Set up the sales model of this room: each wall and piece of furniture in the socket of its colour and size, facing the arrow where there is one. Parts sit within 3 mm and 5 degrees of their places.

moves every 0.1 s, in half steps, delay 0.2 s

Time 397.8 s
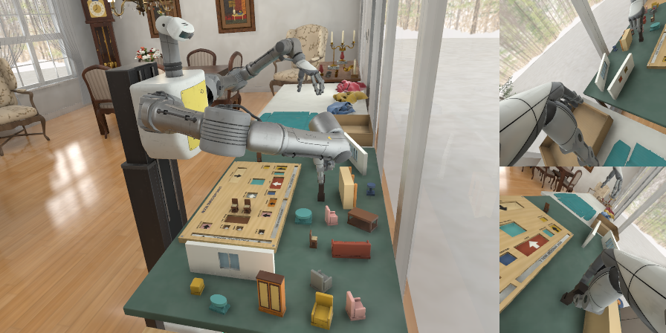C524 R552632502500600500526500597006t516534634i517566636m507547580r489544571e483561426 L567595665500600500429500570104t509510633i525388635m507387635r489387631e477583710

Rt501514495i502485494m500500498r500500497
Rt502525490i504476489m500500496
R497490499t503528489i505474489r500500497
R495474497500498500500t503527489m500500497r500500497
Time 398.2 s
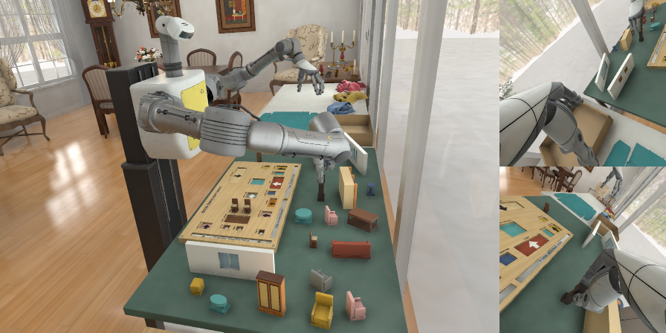C524 R552632502500600500526500597004t516535634i517563635m507547579r489544570e483561426 L567595665500600500429500570104t509510633i525388635m506387635r489387631e477583710

R481458485500486500500t503527489m500500497r500500497e487482492
R459448465500466500500t503527489i505474488m500500497r500500497e476482485
R435450443502448499500t502526489m500500497r500501497e463488476
R420460429503434501500t502526489m500500497r500501497
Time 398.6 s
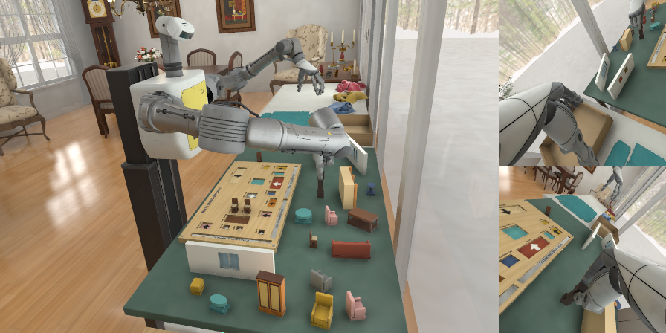C524 R548624499500600500515500599003t516536634i517563635m507547574r489544566e480558424 L567595665500600500429500570104t509510633i525388635m507387635r489387631e477583710

R412470423501426502500t502526490m500500497r500501497
R410480422501424502500t503526490m500500497r500501497
R410490422501422502500t503526490m500500497
R409500420499422504500t503526489m500501498r500501499
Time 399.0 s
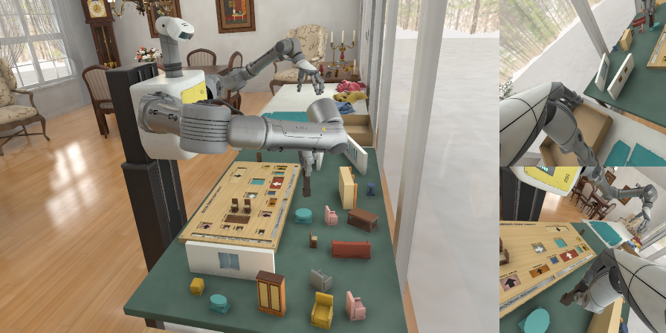C524 R530618484501600501464500593003t516536634i517563635m507548570r489545562e470556418 L567595665500600500429500570104t509510633i525388635m507387635r489387631e477583710

R409504420499422504500t503526489m500501498r500501499
R409506420499424503500t503526489
R413514425499428503500t503526490
R422524433497434505500t503526490
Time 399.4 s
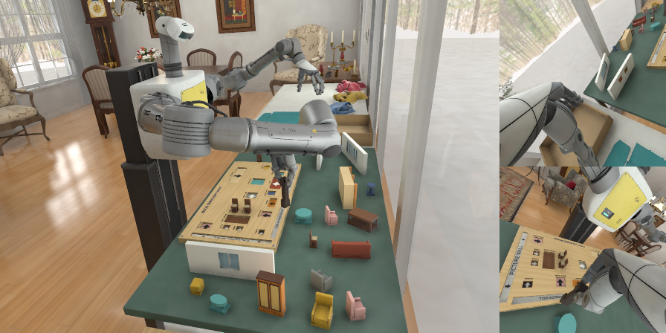C524 R512618467501600502420500560003t516537634i517563635m507549568r489546560e461555414 L567595665500600500429500570104t509510633i525388635m507387635r489387631e477583710

R442532449497450505500t503526490
R467534471499472503500t503526490e492506496
R486528488498488501500t503526489e504506501
R494514496t503526489e507504502
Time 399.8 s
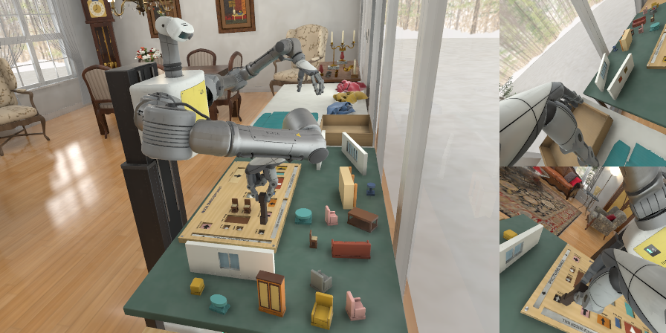C524 R500623457499600501404499529003t516536634i517563635m507549568r489546560e456556412 L567595665500600500429500570104t509510633i525388635m506387635r489387631e477583710

Rt503526489e505500503
Rt503526490
Rt503526490
Rt503526490
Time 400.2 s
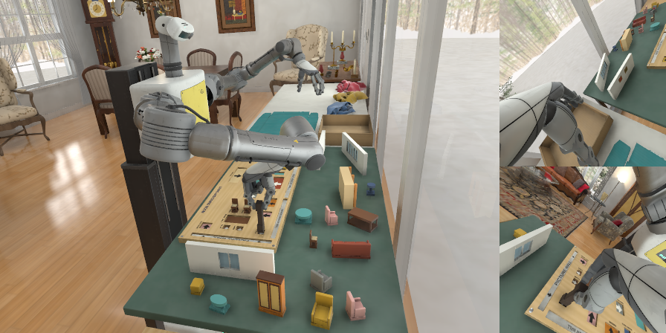C524 R499626456499600500404499526003t516537634i517563635m507549568r489546560e456556412 L567595665500600500429500570104t509510633i525388635m507387635r489387631e477584710

Rt503526490
R498500501t503526490
R498504501t503526489
R498508501502500499500t503526489
R497508499t503526489
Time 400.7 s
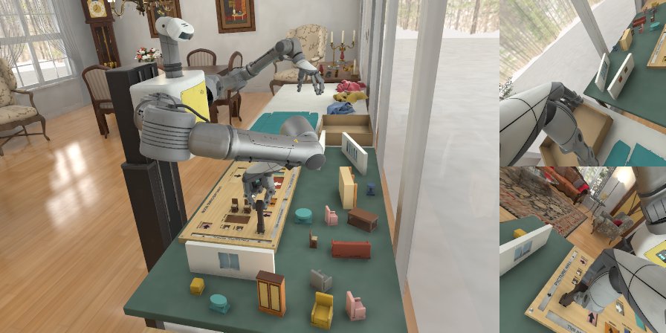C524 R499626456499600500404499526004t516536634i517563635m507549568r489546560e456556412 L567595665500600500429500570104t509510633i525388635m506387635r489387631e477583710

R497508499t503526490
Rt502526490
Rt502526490
Rt503526490
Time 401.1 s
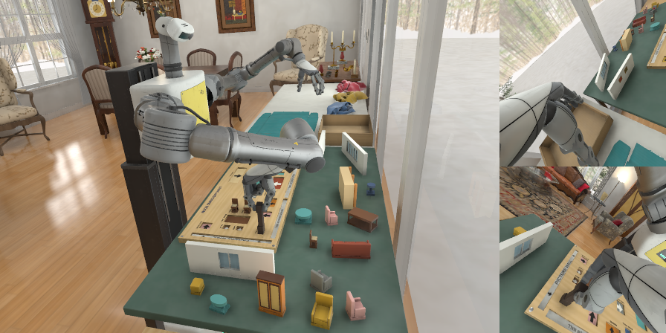C524 R499628456499600501404499526003t516536634i517563635m507549568r489546560e456557412 L567595665500600500429500570104t509510633i525388635m507387635r489387631e477583710

Rt503526490
R497500499t503526489
R498504501t503526489
R498506501500502500500t503526490
R497504499t503526490
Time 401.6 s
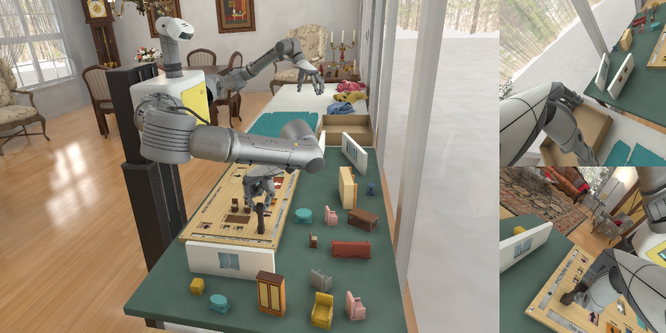C524 R499629456499600501404499526003t516536634i517563635m507549568r489546560e456557412 L567595665500600500429500570104t509510633i525388635m507387635r489387631e477583710

R497502499t503526490
Rt503526490
Rt503526490
Rt502520493i504480492
Rt500507498i501493498
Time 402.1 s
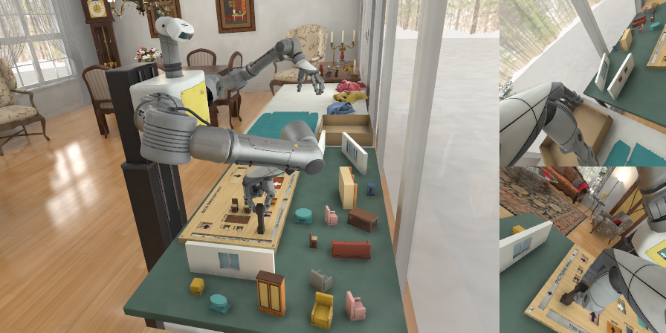C524 R499629456499600501404499527003t516536634i517563635m507549568r489546560e456557412 L567595665500600500429500570104t509510633i525388635m507387635r489387631e477583710

R497500499t500499500i499500500
Ri499501500
Ri499501500
Rt500500499
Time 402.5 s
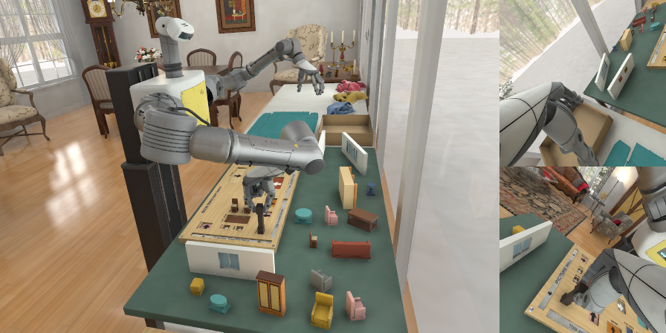C524 R499629456499600501404499527007t516534634i518565636m507549567r489546560e456557412 L567595665500600500429500570104t509510633i525388635m507387635r489387631e477583710

Rt500497499i499502499
Rt499493500i499507499m500499503r500499503
R498496501t498490501i499511500m500499505r500499506
R498484501i500510500m500499508r500499507
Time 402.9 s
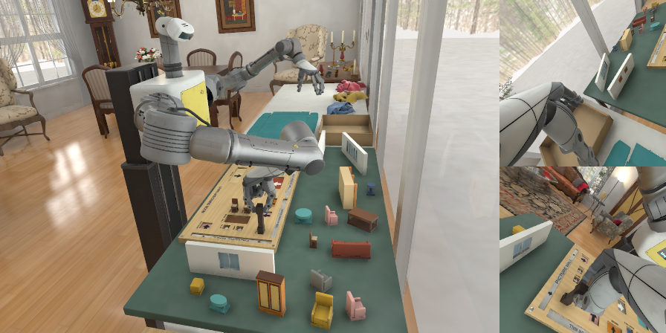C524 R499629456499600501404499527011t516531633i517568635m507548568r489546561e456557412 L567595665500600500429500570104t509510633i525388635m507387635r489387631e477583710

R497468497m500499507r500499506
R491454486500492500500i500502500m500499506r500499505
R484450469500480500500m500500504r500499504
R475464441500464500500
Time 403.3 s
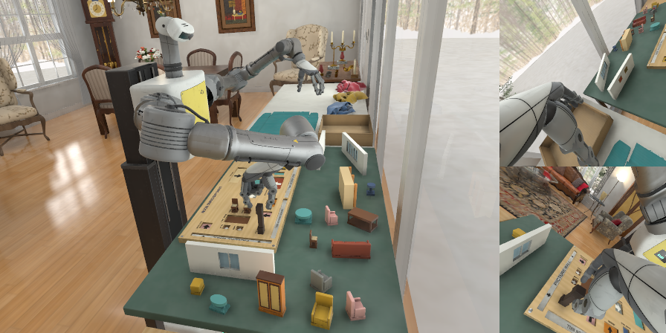C524 R498622454499600501403499523023t514524634i516578635m507546578r489544570e455555412 L567595665500600500429500570104t509510633i525388635m506387635r489387631e477583710

R465484417500450500500m500501502
R459500398497438499500e449474491
R453508387497430499500e439464494
R452510385498428501500e427466494
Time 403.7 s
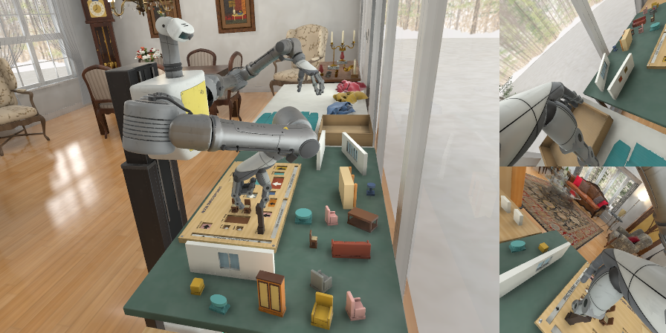C524 R492619439500600501400500491023t514523634i516578635m507547580r489544571e445550410 L567595665500600500429500570104t509510633i525388635m507387635r489387631e477583710

R452510385498428501500
R454508391497432499500
R457514400497438499500
R462532414497446499500
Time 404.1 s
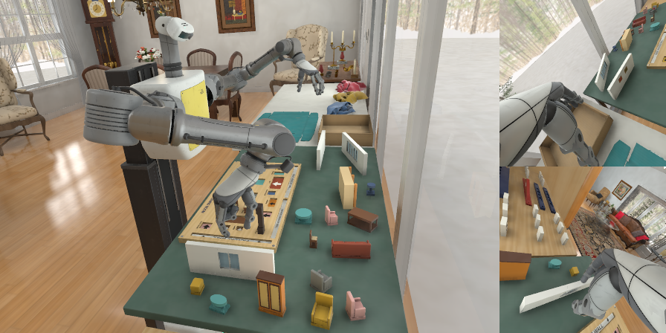C524 R483621415500600501418501443023t514523634i516578635m507547580r489544571e427544409 L567595665500600500429500570104t509510633i525388635m507387635r489387631e477583710

R468554426497454499500
R472572433497458499500
R475578436497460499500
R479562454497472499500
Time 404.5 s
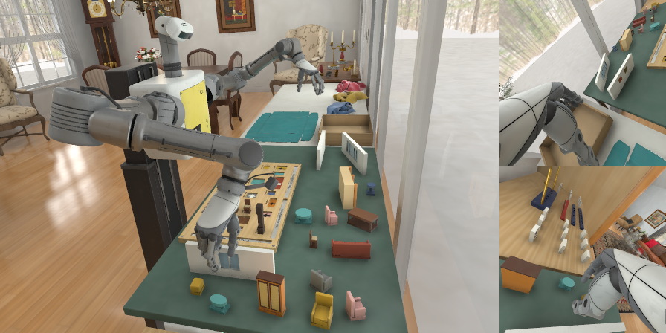C524 R477632399500600501443501418023t514523634i516578635m507547580r489544571e415544410 L567595665500600500429500570104t509510633i525388635m507387635r489387631e477583710

R486542475497484499500
R493520490
R497506497
R498500501500500500500
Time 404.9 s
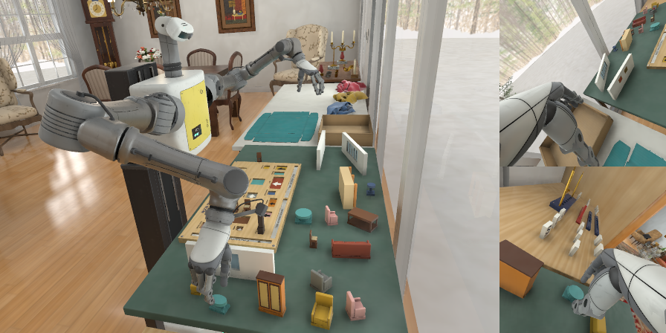C524 R474641392500600500455500411023t514523634i516578635m507547580r489544571e412545410 L567595665500600500429500570104t509510633i525388635m507387635r489387631e477583710

R498500501
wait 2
R498508501
R498518501
R497520499
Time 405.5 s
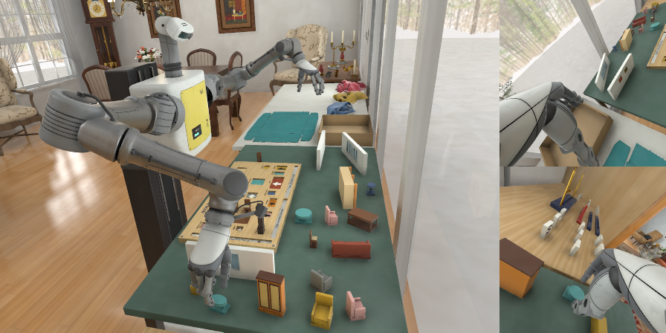C524 R474642392500600500455500411023t514523634i516578635m507547580r489544571e413545410 L567595665500600500429500570104t509510633i525388635m507387635r489387631e477583710

R497518499
hold
R498502501
hold
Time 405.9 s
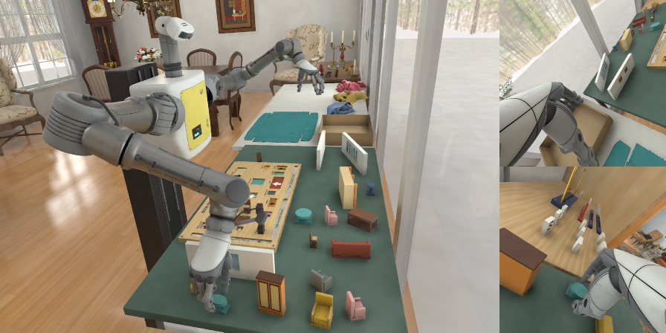C524 R474646392500600500455500411023t514523634i516578635m507547580r489544571e414547409 L567595665500600500429500570104t509510633i525388635m507387635r489387631e477583710

hold
Rt501504500i500497500
Rt501505500i500496500
Rt501505500i500496500
Rt501504500i500496500
Rt501504500i500496500
